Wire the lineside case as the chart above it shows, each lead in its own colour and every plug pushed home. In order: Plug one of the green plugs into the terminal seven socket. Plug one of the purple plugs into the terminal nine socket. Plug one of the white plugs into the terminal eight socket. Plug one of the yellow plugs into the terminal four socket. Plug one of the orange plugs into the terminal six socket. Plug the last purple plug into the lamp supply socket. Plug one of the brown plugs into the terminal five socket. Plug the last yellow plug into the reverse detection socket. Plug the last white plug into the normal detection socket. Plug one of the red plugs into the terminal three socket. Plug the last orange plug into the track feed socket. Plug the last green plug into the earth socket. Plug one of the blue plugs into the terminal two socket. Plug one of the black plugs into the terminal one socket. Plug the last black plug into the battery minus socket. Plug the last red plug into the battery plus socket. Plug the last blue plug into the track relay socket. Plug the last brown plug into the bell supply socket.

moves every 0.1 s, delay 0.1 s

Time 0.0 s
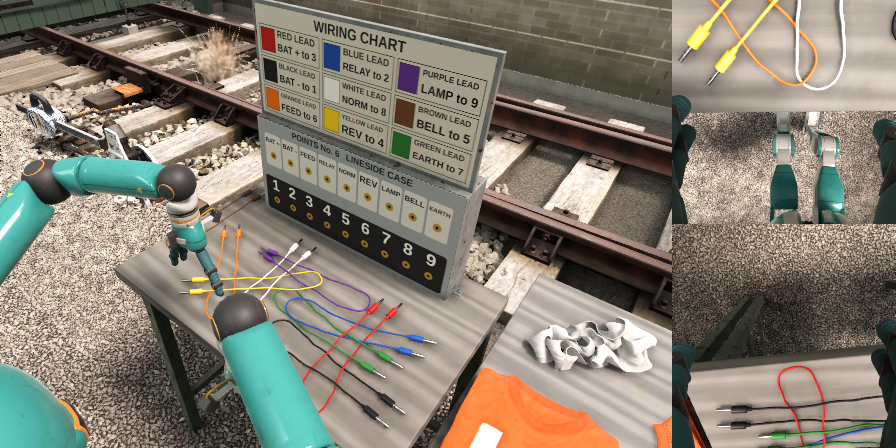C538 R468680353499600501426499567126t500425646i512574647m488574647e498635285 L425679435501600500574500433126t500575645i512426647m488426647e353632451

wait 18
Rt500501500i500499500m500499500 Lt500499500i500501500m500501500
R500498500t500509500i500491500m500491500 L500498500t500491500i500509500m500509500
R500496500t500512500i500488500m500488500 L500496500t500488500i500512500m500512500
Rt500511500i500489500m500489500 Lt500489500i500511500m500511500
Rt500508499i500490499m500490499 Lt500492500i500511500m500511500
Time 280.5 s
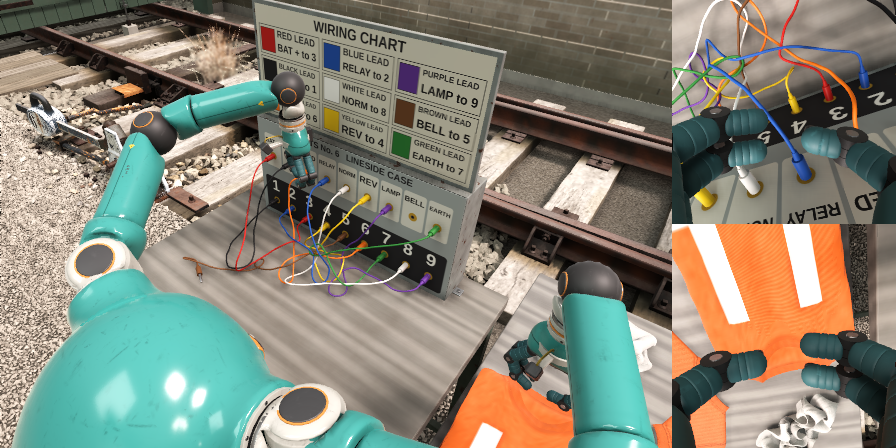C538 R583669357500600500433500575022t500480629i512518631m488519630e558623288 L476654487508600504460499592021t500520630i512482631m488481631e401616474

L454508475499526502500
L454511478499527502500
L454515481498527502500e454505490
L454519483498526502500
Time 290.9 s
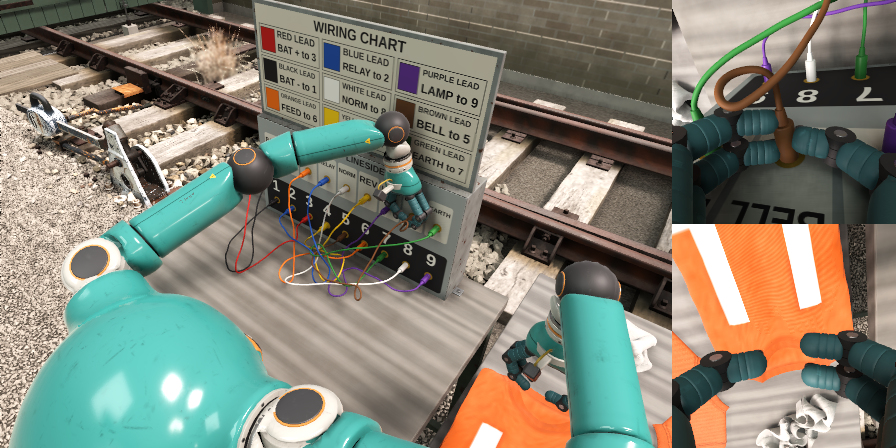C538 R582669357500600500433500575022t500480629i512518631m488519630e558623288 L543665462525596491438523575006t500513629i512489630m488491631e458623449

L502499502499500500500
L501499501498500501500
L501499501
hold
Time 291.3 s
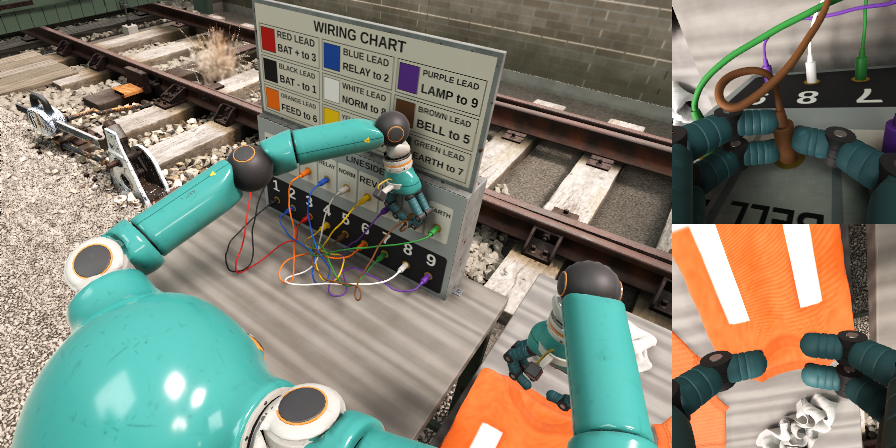C538 R583669357500600500434500575022t500480629i512518631m488519630e558623288 L543665461525596490438524575006t500513629i512489630m488491631e457622450

L501499501500500500500
hold
hold
hold
Lt500482487i500515491m500514490
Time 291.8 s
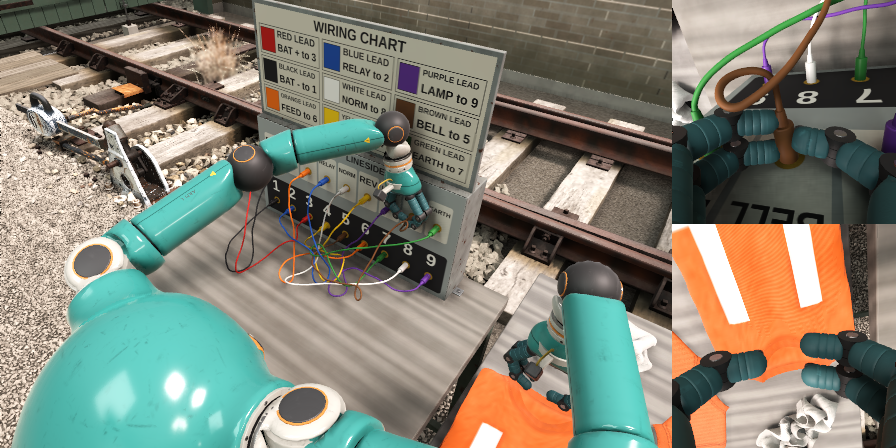C538 R583669357500600500434500575022t500480629i512518631m488519630e558623288 L543665461525596490438524575006t500513629i512489630m488491631e457622450

Lt500495495i500502497m500501496
Lt500506500i500494500m500492499
Lt500507501i500492501m500490500
Lt500507501i500493501m500490501
Lt500505501m500495501
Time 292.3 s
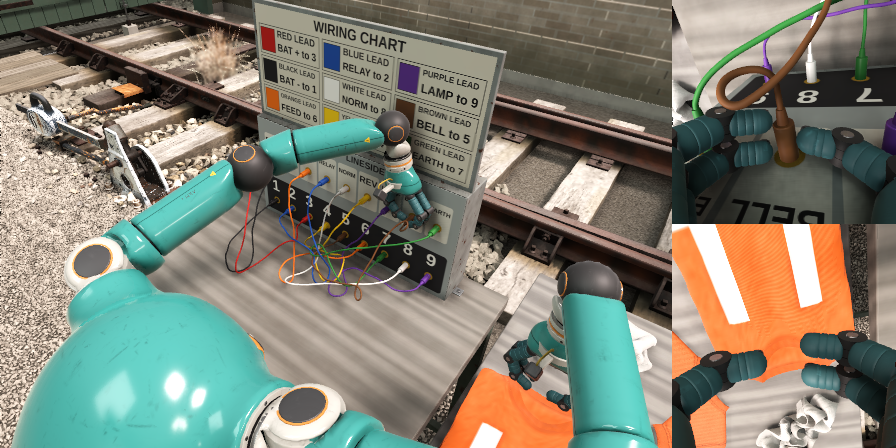C538 R583669357500600500434500575022t500480629i512518631m488519630e558623288 L543664461525596490438524575020t500519630i512482631m488482630e457622450

Li500499500m500499500
L500499501t500502500
L498497500
L496492500
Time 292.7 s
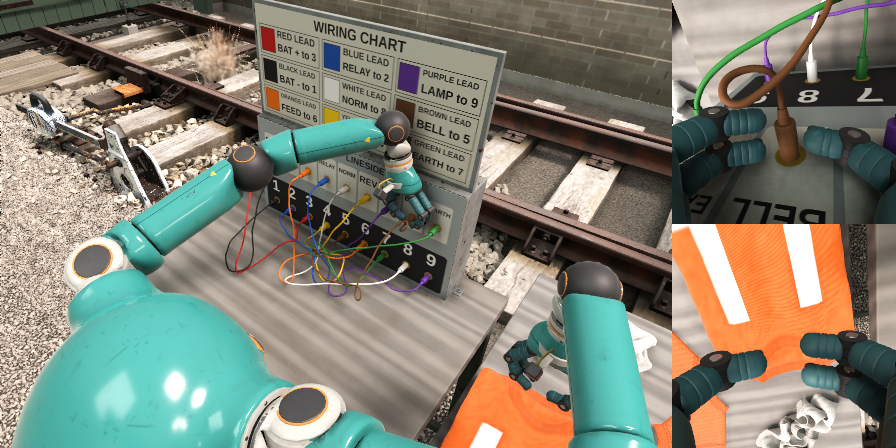C538 R583669357500600500434500575022t500480629i512518631m488519630e558623288 L543664461525596490438524574024t500522630i512481631m488481631e457622450

L494483499500500502500t500500499
L492475496501499504500t500498500
L484472490501499506500
L474474486502499507500t500503500i500495500m500495500
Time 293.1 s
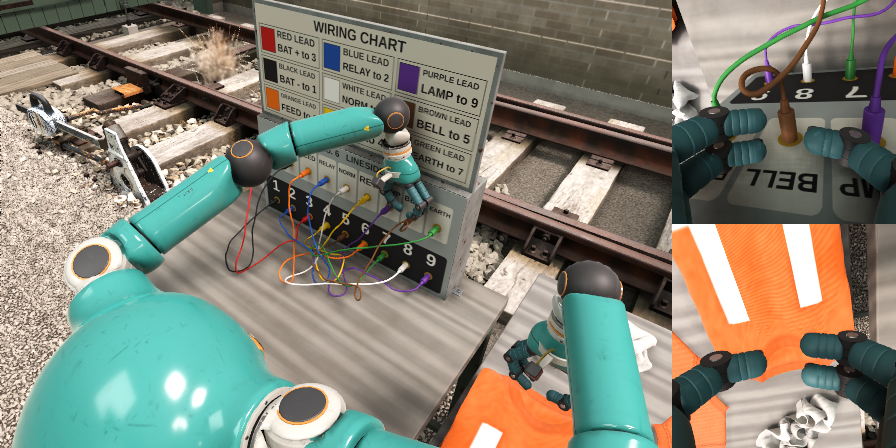C538 R583669358500600500434500575022t500480629i512518631m488519630e558623288 L540656460521597491436521574023t500521629i512481631m488481631e457618448

L464479483502499507500t500509500i500491500m500491500
L457485479501500507500t500508500
L454491480501500506500
L453496482501500505500
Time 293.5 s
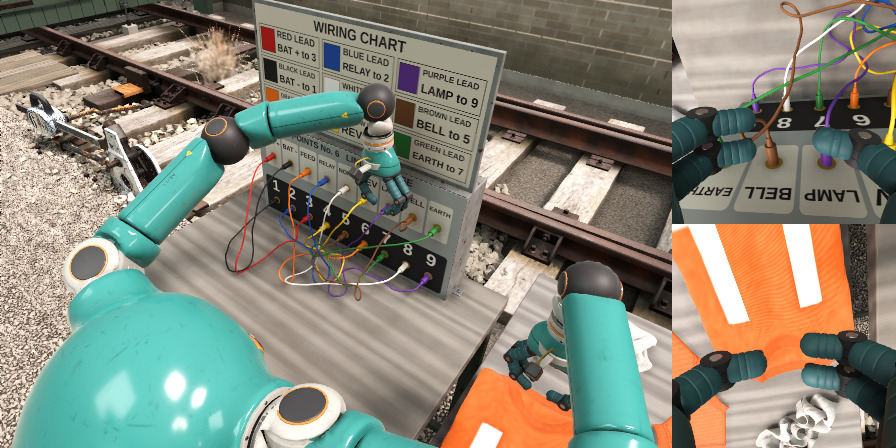C538 R583669358500600500433500575022t500480629i512518631m488519630e558623288 L523647452512599495434512574038t500528630i512473631m488473631e446609454

L451500486501500504500e460488518
L448502490500500504500e458491517
L447504494500500504500e456495516
L447504497500500503500e455497514
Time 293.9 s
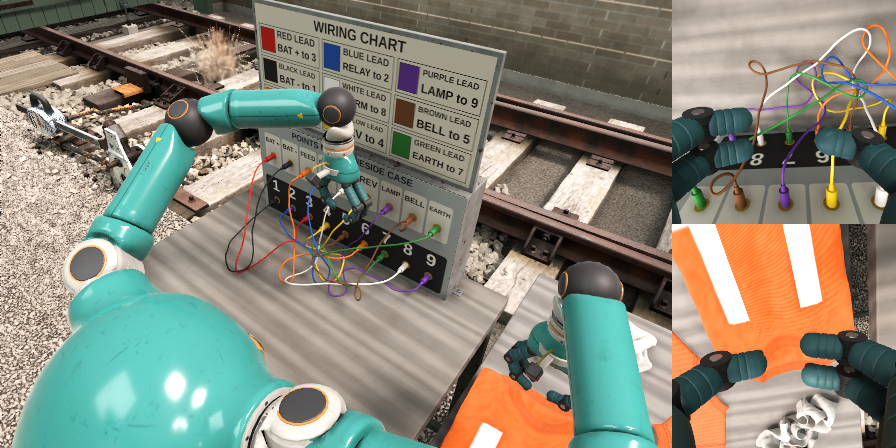C538 R583669357500600500434500575022t500480629i512518631m488519630e558623288 L498648447506600497433506574040t500529630i512472631m488472631e422603464

L447504501500500503500
L448505505
L450506508500500502500
L452505511
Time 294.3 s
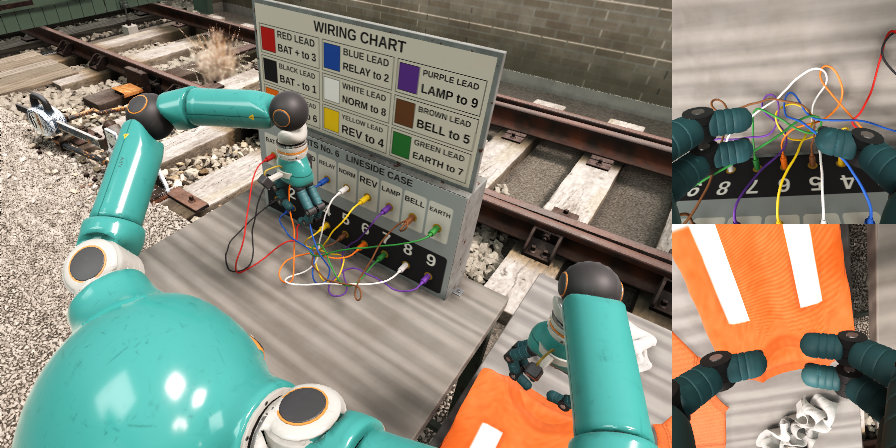C538 R583669357500600500434500575022t500480629i512518631m488519630e558623288 L477649448503600498433504574040t500529630i512472631m488472631e407604468

L454505513501500502500
L453507515
L453507517
L453507520500500502500
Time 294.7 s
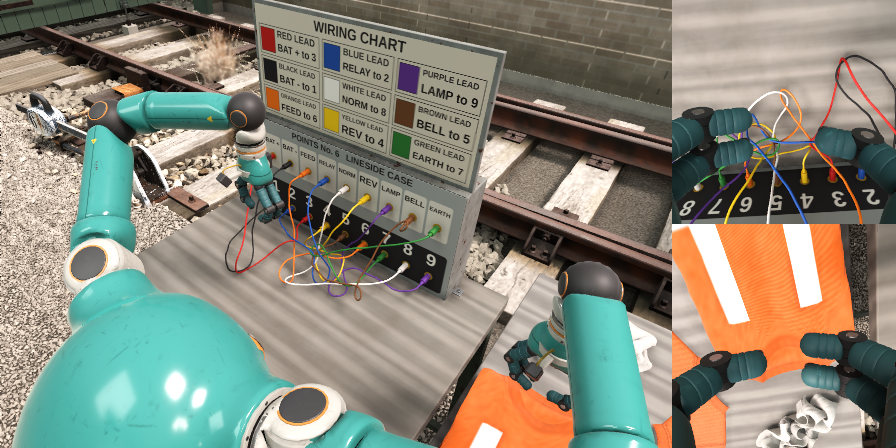C538 R583669357500600500434500575022t500480629i512518631m488519630e558623288 L456652454502600499433502574040t500529630i512472631m488472631e386608469

L453508522501500502500
L455509523
L462508521
L472506517
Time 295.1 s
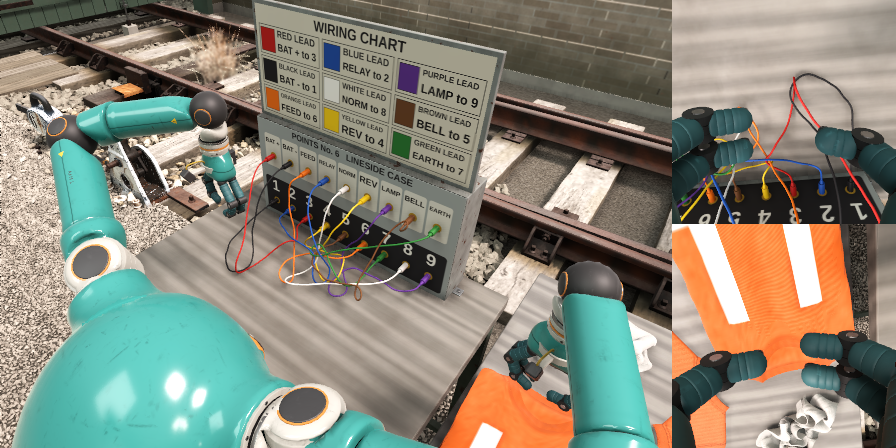C538 R583669357500600500434500575022t500480629i512518631m488519630e558623288 L436656464501600500433500574040t500529630i512472631m488472631e365615465

L485503510
L496501504
L500500501
hold
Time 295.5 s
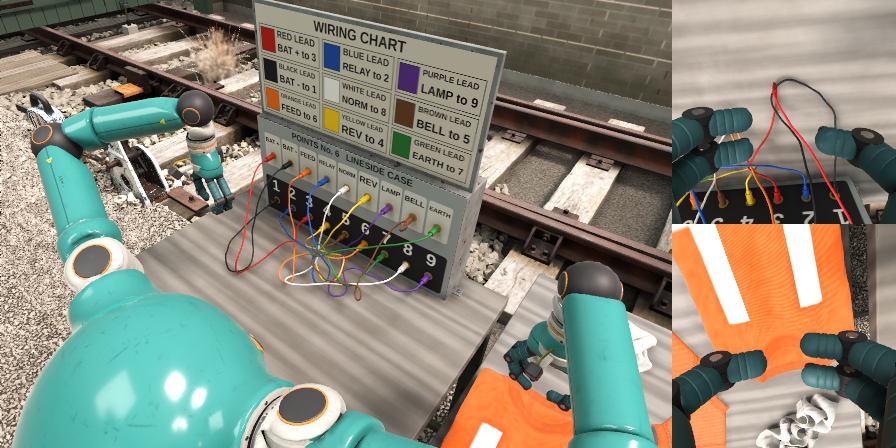C538 R583669357500600500434500575022t500480629i512518631m488519630e558623288 L430657468500600500433500574040t500529630i512472631m488472631e358617462

hold
hold
hold
hold
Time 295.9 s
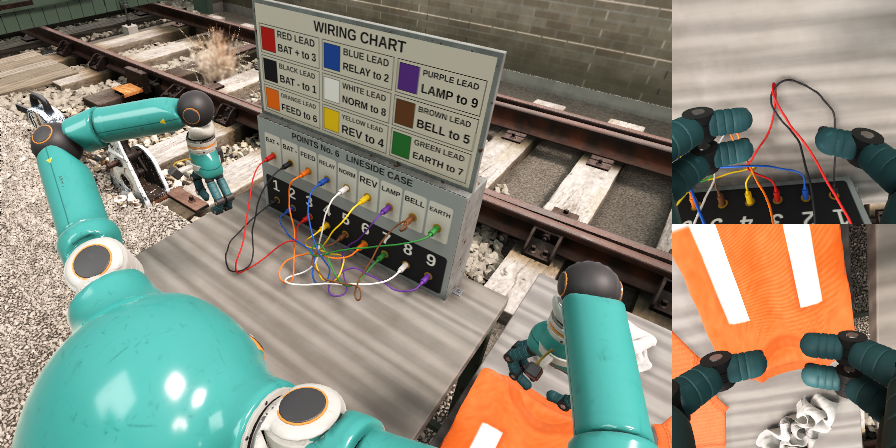C538 R583669357500600500434500575022t500480629i512518631m488519630e558623288 L430657468500600500433500574040t500529630i512472631m488472631e358617462

hold
hold
hold
hold
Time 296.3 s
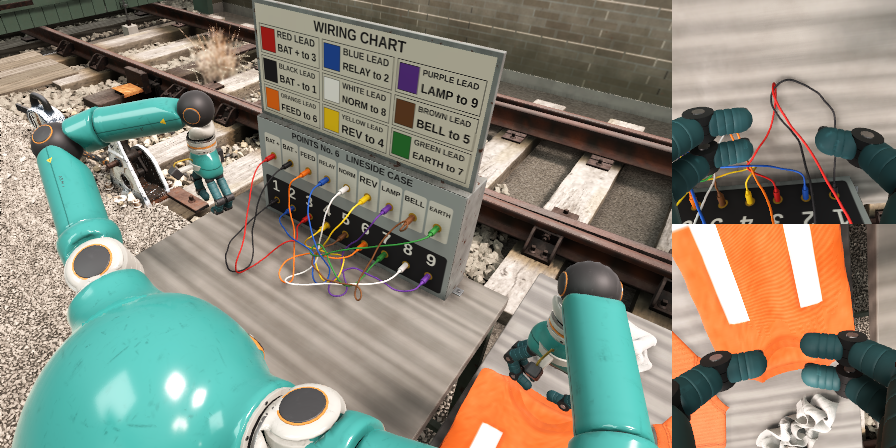C538 R583669357500600500434500575022t500480629i512518631m488519630e558623288 L430657468500600500433500574040t500529630i512472631m488472631e358617463

done
